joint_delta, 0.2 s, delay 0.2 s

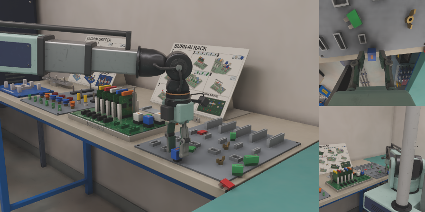R joints 44 86 93 95 0 -85 -39, 517 -448 35, 0 -1 -100, -9 -100 1, 40. Torso joints 679. Base. Camera -149 -1077 390, 67 70 -25, 73 -69 0

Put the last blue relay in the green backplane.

R500500500500500500500460 B500500500
